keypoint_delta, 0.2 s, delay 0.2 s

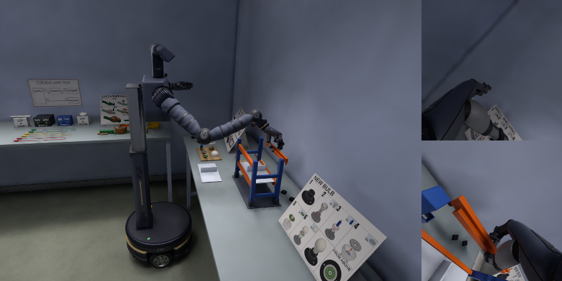R 384 593 1323, 9 86 -51, 99 0 17, 16, tips 15 31 124, 24 63 125, 6 63 125, -10 43 56, -22 42 51. L -185 413 2220, 88 5 -46, -47 10 -88, 96, tips 15 12 123, 21 -106 124, 4 -106 125, -13 -107 122, -28 -104 102. Base. Camera 855, 1 38 92, 100 -3 0

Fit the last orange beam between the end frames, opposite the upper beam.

R469502494514502505484502500t501513496i499493498m499494498r500500500l501499500 L499500500 B500500500
